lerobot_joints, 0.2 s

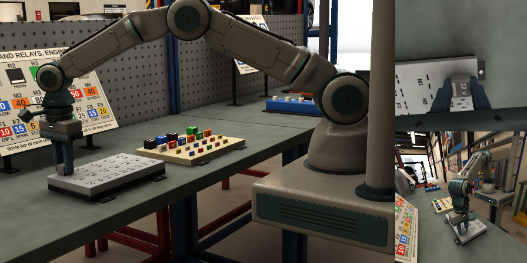R joints -32 56 -3 61 3 63 -60, 631 336 909, 0 0 -100, 100 -2 0, 27. Torso joints 524. Base. Camera -342 1062 1247, 59 -78 -22, -80 -60 -4
{"j1.pos": -32.1, "j2.pos": 55.6, "j3.pos": -3.3, "j4.pos": 61.5, "j5.pos": 3.0, "j6.pos": 63.3, "j7.pos": -60.0, "grip.pos": 24, "t1.pos": 523.9, "forward.pos": 0.0, "left.pos": 0.0, "turn_left.pos": 0.0}

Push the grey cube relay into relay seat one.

{"j1.pos": -32.2, "j2.pos": 55.4, "j3.pos": -3.3, "j4.pos": 61.5, "j5.pos": 2.9, "j6.pos": 63.3, "j7.pos": -59.9, "grip.pos": 16, "t1.pos": 524.2, "forward.pos": 0.0, "left.pos": 0.0, "turn_left.pos": 0.0}
